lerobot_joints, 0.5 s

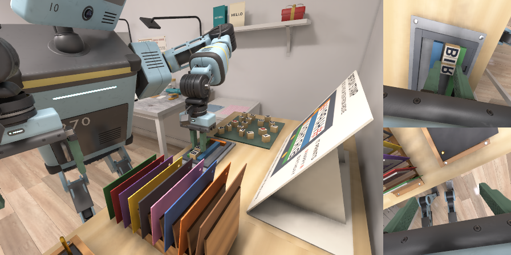R joints 134 43 -85 123 105 -96 82, 406 -159 161, -1 0 -100, 0 -100 0, 110. L joints -25 126 48 135 93 -66 -4, 379 244 45, 1 0 -100, -98 -21 -1, 23. Torso joints 340. Base. Camera 785 -124 366, -70 59 -41, 67 74 -7
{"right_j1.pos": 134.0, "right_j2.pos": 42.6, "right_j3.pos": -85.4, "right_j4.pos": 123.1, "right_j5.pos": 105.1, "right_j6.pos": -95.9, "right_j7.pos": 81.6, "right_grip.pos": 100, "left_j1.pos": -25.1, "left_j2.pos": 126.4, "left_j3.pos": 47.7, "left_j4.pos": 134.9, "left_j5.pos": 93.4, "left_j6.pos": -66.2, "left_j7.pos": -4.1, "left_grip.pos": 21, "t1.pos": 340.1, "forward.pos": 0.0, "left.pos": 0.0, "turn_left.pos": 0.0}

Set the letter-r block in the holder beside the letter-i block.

{"right_j1.pos": 134.0, "right_j2.pos": 42.7, "right_j3.pos": -85.4, "right_j4.pos": 123.1, "right_j5.pos": 105.1, "right_j6.pos": -95.9, "right_j7.pos": 81.6, "right_grip.pos": 100, "left_j1.pos": -25.6, "left_j2.pos": 126.5, "left_j3.pos": 47.2, "left_j4.pos": 135.4, "left_j5.pos": 91.8, "left_j6.pos": -65.5, "left_j7.pos": -3.1, "left_grip.pos": 15, "t1.pos": 340.1, "forward.pos": 0.0, "left.pos": 0.0, "turn_left.pos": 0.0}
